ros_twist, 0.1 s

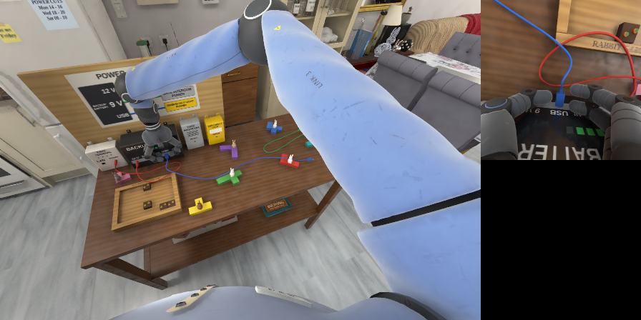R 691 365 59, 1 3 -100, -44 90 2, 27, tips 0 -26 159, 15 24 160, -15 25 160. Base. Head 2 48. Camera 136 3 681, 66 2 -75, 3 -100 0

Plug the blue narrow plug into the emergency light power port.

twist: {linear: {x: -0.085, y: -0.031, z: 0.133}, angular: {x: 0.00, y: 0.00, z: 0.00}}
gripper: {position: 0.027}
thumb: {thumb_x: 0.000, thumb_y: 0.000, thumb_z: 0.000}
index: {index_x: 0.000, index_y: 0.000, index_z: 0.000}
middle: {middle_x: 0.000, middle_y: 0.000, middle_z: 0.000}
cmd_vel: {linear: {x: 0.000, y: 0.000}, angular: {z: 0.00}}
head: {pan: 0.00, tilt: 0.00}
